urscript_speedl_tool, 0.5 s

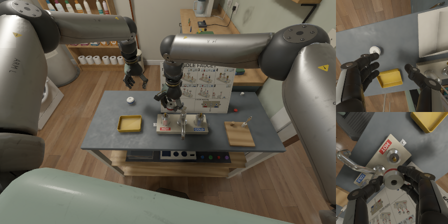R 18 516 423, -1 100 1, -71 -1 71, 41, tips 0 -26 144, 23 21 145, 0 32 147, -23 22 145. L -174 512 574, 1 100 1, 96 0 -29, 58, tips 0 39 145, 23 -37 146, 0 -37 147, -23 -37 146. Base. Head 11 53. Camera 678, 0 80 60, 100 0 0

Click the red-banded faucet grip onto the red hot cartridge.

speedl(in_tool([0.010, 0.018, 0.016, 0.00, 0.00, 0.00]), a=5) # right
rq_move(203) # right
set_thumb([0.000, 0.000, 0.000]) # right
set_index([0.000, 0.000, 0.000]) # right
set_middle([0.000, 0.000, 0.000]) # right
set_ring([0.000, 0.000, 0.000]) # right
speedl(in_tool([0.000, 0.000, 0.000, 0.00, 0.00, 0.00]), a=5) # left
rq_move(137) # left
set_thumb([0.000, 0.000, 0.000]) # left
set_index([0.000, 0.000, 0.000]) # left
set_middle([0.000, 0.000, 0.000]) # left
set_ring([0.000, 0.000, 0.000]) # left
set_base([0.000, 0.000, 0.000])
set_head([0.00, 0.00])
